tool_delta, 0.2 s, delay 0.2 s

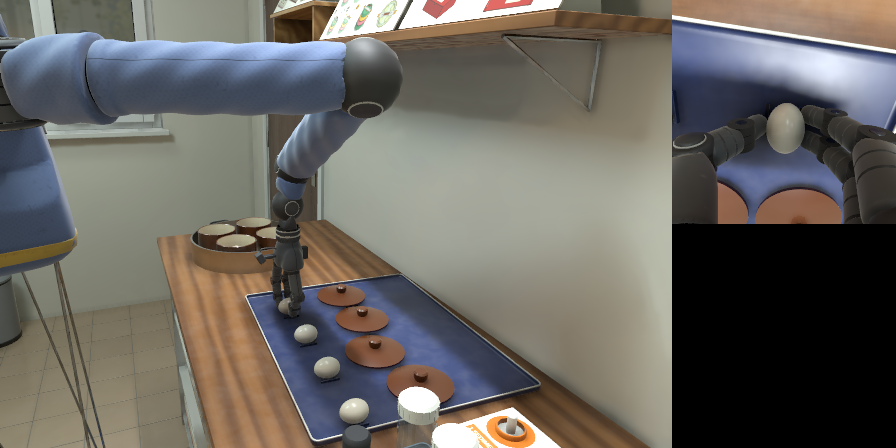R -111 570 1152, 0 100 0, -42 0 91, 33, tips 0 -29 176, 15 27 178, -15 27 178. Base. Camera 599, 0 29 96, 100 -2 0

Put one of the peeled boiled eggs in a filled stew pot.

R500503452500500500483t500507498i500494499m500494499 B500500500
